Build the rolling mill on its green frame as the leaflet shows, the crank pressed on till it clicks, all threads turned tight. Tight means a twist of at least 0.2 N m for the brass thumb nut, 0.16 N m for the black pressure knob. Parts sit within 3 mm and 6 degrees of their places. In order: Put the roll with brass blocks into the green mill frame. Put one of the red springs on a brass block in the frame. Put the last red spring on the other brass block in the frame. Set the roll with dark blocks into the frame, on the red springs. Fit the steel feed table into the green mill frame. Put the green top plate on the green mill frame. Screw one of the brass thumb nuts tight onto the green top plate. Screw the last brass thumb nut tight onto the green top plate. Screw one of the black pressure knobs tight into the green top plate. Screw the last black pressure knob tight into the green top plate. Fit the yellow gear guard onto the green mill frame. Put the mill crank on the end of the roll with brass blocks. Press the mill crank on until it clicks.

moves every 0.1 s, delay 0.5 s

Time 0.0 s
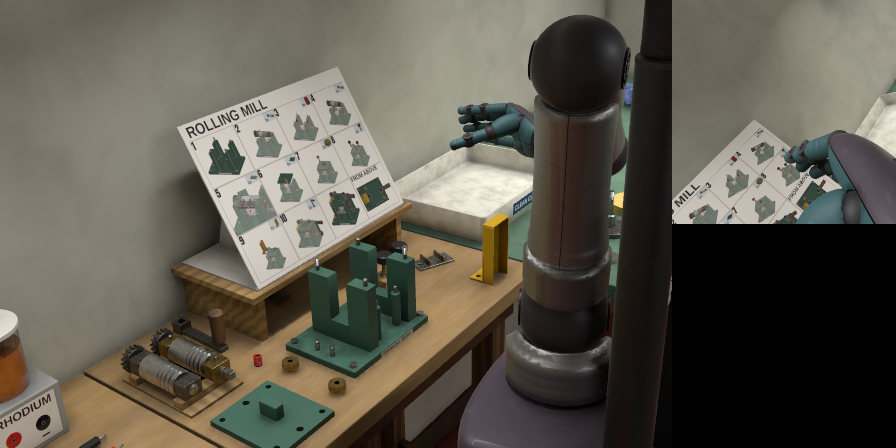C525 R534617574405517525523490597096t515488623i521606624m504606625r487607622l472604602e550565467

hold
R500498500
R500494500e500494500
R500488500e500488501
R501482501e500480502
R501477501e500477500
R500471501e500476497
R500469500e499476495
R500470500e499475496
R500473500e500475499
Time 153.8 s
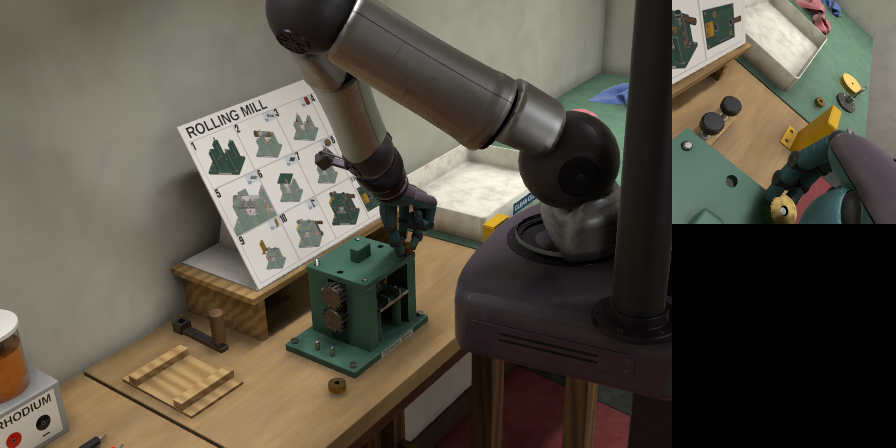C525 R509666572500600500564500577014t509533623i526558625m505565625r490541557l479541551e481552487

Rt510518494i497492497m502489495
Rt499500500i499500500m503500500r501500500
Rt500497500i499502500m502503501
Rt500496500i500504500m501505501
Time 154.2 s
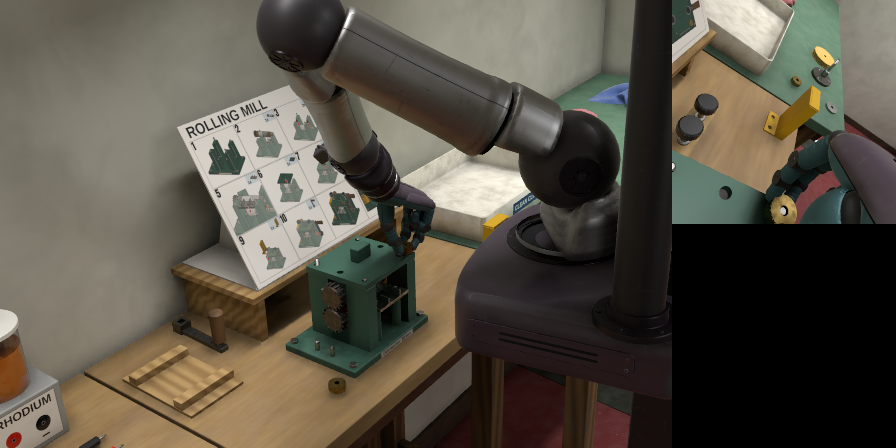C525 R509666572500600501574500568013t508533623i525558625m504565625r490542556l478542551e480554486

Rt503490500i500510500m501510500r500499502l500499501
Rt505491501i500511500m501508500r500497503l501497503
Rt505494501i497509500m501502499r499499506l500498505
Rt504499501i497503500r499499504
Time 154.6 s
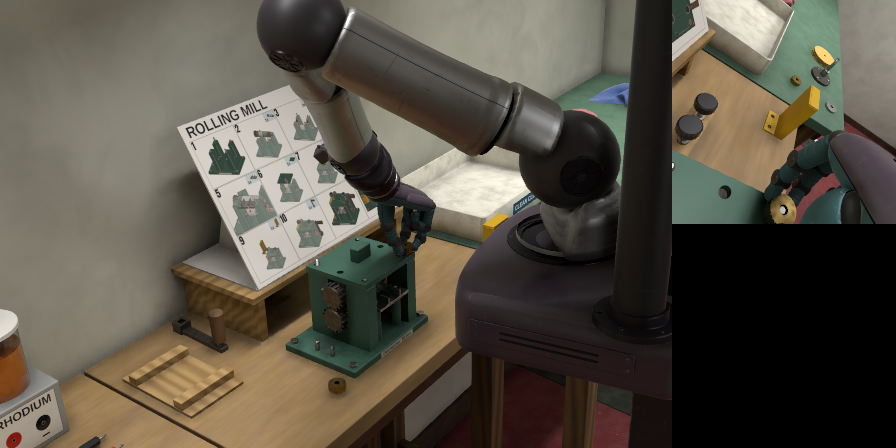C525 R509665572500600501574500567016t507532623i526560625m505565625r490542556l478542551e480554486

Ri498499500r500500503l500500502
Rt502501500m500498500r500500502l501500502
Rm500499500r500500502
Rt501500500r500500502l500500502
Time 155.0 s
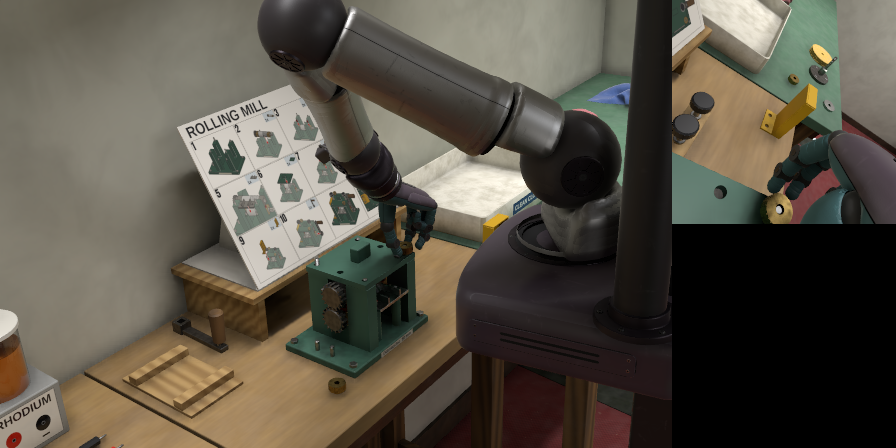C525 R510665571500600500574500567035t511522624i526571625m506574626r491540559l479540553e480554486

Rr500500502l500500502
Rr500500502
R502500500500493500500
R502500500500481500500l500500501
R502500500500465500500
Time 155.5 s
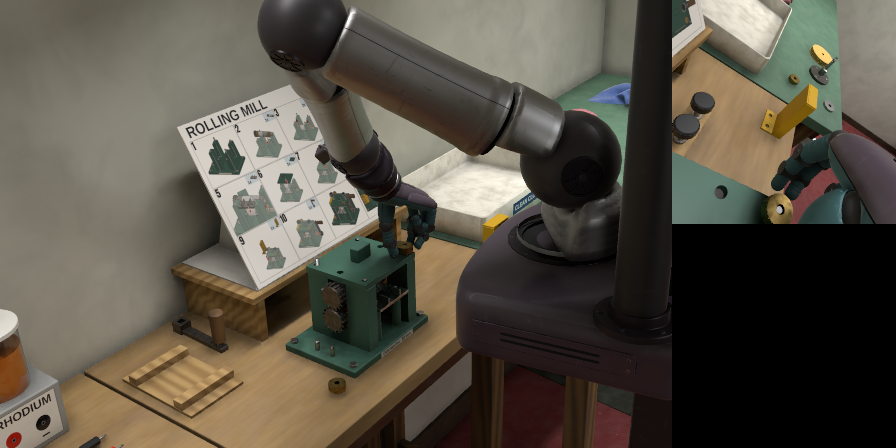C525 R510665571500600500574500567034t515523624i524571625m506571625r490540564l478539558e480554486

R503500500500450500500
R503500501500440500500
R502499500500436500500
R500499500500435501500e550469568
R499499499500434501500
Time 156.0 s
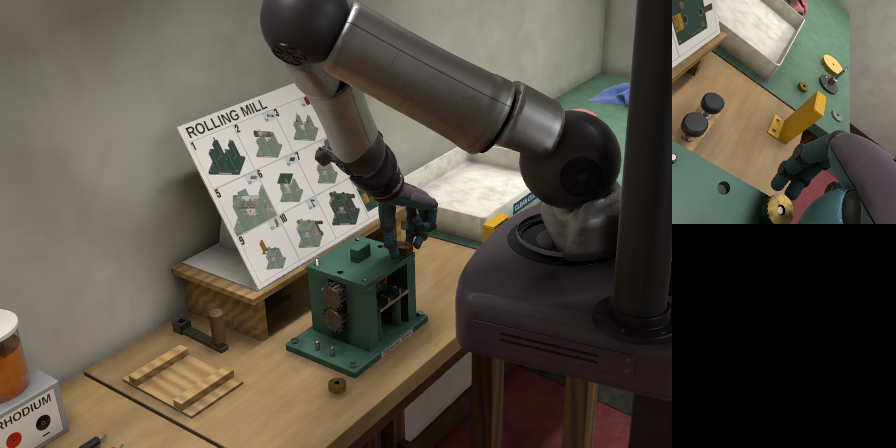C525 R510666571500600500560500580034t515522624i524571625m506571625r490540566l478539559e482550488

R500499499499434501500
R501499498499434501500e541497556
R502499499499439501500
R503500498499447501500
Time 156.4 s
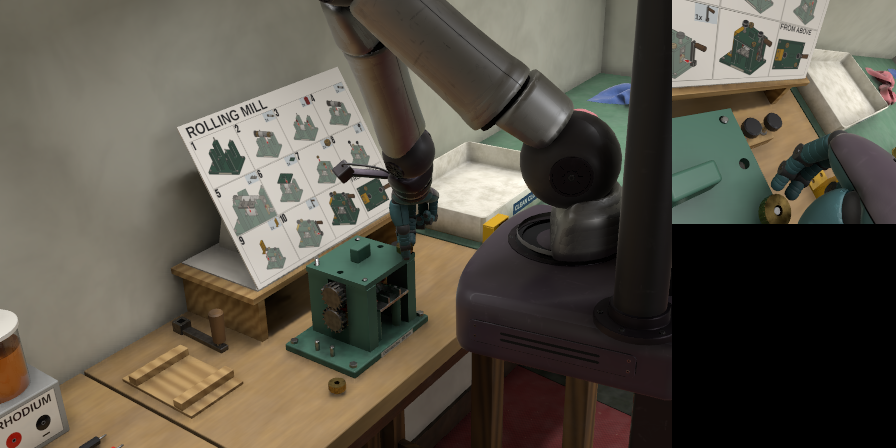C525 R510666572501600500491500600034t515522624i524571625m506571625r490540566l478539559e496537507

R503500499499462501500
R503500499499479501500
hold
R502500500500498500500
